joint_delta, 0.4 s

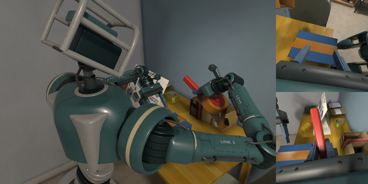R joints 69 45 -59 91 -70 59 -48, 552 -99 311, 23 81 -53, 97 -19 12, 22. L joints 61 35 -57 112 -81 77 -36, 378 9 258, -17 -66 -73, -97 26 0, 70. Torso joints 394. Base. Camera -230 -456 756, 63 62 -46, 67 -74 -7

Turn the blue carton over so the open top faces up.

R550374371379350556596478 L500501500501500500500500 B500500500
